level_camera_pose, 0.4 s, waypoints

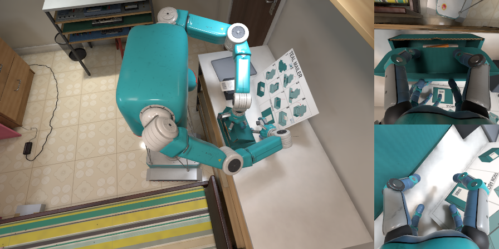R 398 957 470, -12 76 64, 98 0 18, 84, tips 0 -48 123, 48 0 123, 0 49 123, -49 0 123. L 239 890 464, 6 100 2, -84 4 54, 81, tips 0 48 123, 48 0 123, 0 -46 123, -46 0 123. Base. Camera 1014, -1 89 46, 100 1 0
R599739367488576564598500518084t500500500i500500500m500500500r500500500 L560723366506600502416504554081t500500500i500500500m500500500r500500500 B500500500

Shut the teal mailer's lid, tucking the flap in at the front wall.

R599739367488576564598500518088t500497500r501500500 L557730366528596506419520555081t500499500i500501500m500499500r499500500
